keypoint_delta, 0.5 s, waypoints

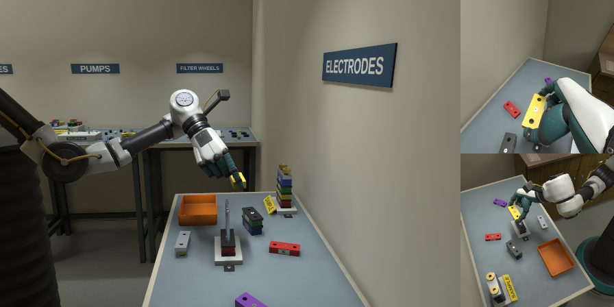R 13 252 731, 53 85 8, 14 1 -99, 43, tips 15 10 124, 15 92 127, 6 45 63, -10 43 56, -22 42 51. Base. Camera 432, 0 26 97, 100 0 0

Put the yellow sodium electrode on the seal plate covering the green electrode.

R541582559493499503502499535t501512499i500489501m500499500r500500500l501499500 B500500500
